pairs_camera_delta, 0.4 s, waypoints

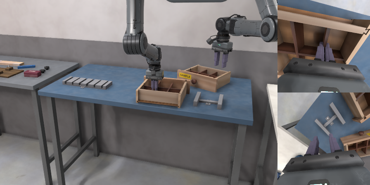R 432 -150 1502, 1 93 38, -63 -29 72, 36. L 94 -15 1659, 2 92 38, -95 -10 30, 7. Base. Camera 654, -1 -93 -37

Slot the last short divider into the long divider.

R: position x=+0 y=+0 z=-1 | L: position x=-3 y=+6 z=-1 rotation rx=-0.5 ry=-0.4 rz=+0.3 grip=-7 | base forward=+0 left=+0 turn_left=+0.0
